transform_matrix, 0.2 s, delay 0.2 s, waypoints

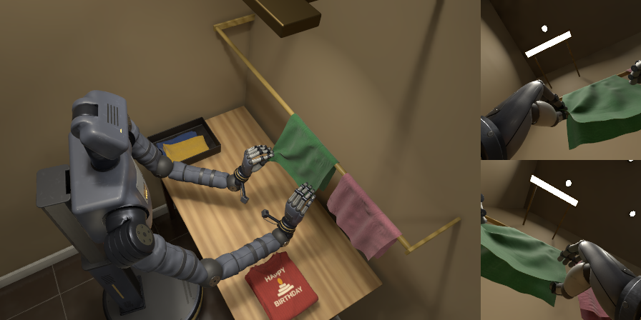R 668 -129 1190, 81 39 44, -42 -14 90, 47, tips 15 16 124, 21 78 125, 4 78 126, -12 78 122, -28 80 110. L 597 49 1188, 90 -6 43, 43 0 -90, 0, tips 14 -38 125, 20 -51 126, 4 -47 125, -12 -47 122, -28 -49 110. Base. Camera 199 -668 2248, 21 55 -81, 95 -30 4
right matrix: -0.409 -0.423 0.809 0.668 0.911 -0.139 0.388 -0.129 -0.052 0.895 0.442 1.190; gripper: 0.047; thumb: 0.015 0.016 0.124; index: 0.021 0.078 0.125; middle: 0.004 0.078 0.126; ring: -0.012 0.078 0.122; little: -0.028 0.080 0.110
left matrix: -0.059 0.432 0.900 0.597 -0.998 -0.002 -0.065 0.049 -0.027 -0.902 0.431 1.188; gripper: 0.000; thumb: 0.014 -0.038 0.125; index: 0.020 -0.051 0.126; middle: 0.004 -0.047 0.125; ring: -0.012 -0.047 0.122; little: -0.028 -0.049 0.110
base: 0.000 0.000 0.000

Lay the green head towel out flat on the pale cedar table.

right matrix: -0.408 -0.424 0.808 0.667 0.911 -0.139 0.387 -0.133 -0.052 0.895 0.443 1.190; gripper: 0.046; thumb: 0.015 0.017 0.124; middle: 0.004 0.077 0.126; ring: -0.013 0.078 0.122
left matrix: -0.054 0.428 0.902 0.597 -0.998 0.003 -0.061 0.049 -0.029 -0.904 0.428 1.187; thumb: 0.017 -0.060 0.118; index: 0.019 -0.037 0.121; middle: 0.004 -0.043 0.123; little: -0.028 -0.050 0.110
